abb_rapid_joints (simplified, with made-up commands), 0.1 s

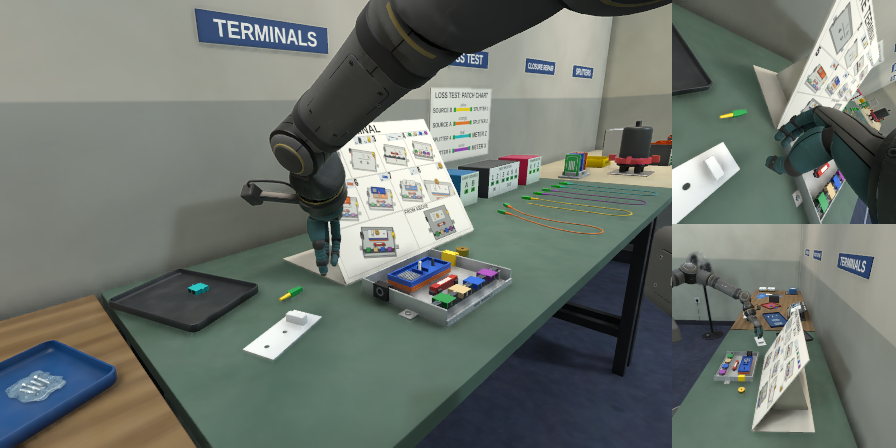R joints -25 76 -62 82 33 43 67, 527 -221 82, 1 0 -100, -5 -100 0, 23, tips 13 22 105, 20 58 106, 6 58 105. Torso joints 577. Base. Camera 410 302 292, 18 -95 -27, -98 -17 -5
MoveAbsJ [-25.0,75.7,-62.2,81.9,33.1,43.2,66.6], v10, fine, tool0;
g_MoveTo 23.5;
Set_thumb [12.8,21.7,104.5];
Set_index [19.8,57.7,105.7];
Set_middle [5.6,58.0,105.3];
Set_torso [576.9];
Set_base [0.0,0.0,0.0];

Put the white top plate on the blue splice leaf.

MoveAbsJ [-21.2,83.7,-64.9,62.3,32.8,61.6,84.6], v800, fine, tool0;
g_MoveTo 24.1;
Set_thumb [12.9,21.1,104.7];
Set_index [19.8,57.6,105.8];
Set_middle [5.6,58.3,105.4];
Set_base [-0.1,0.0,0.0];
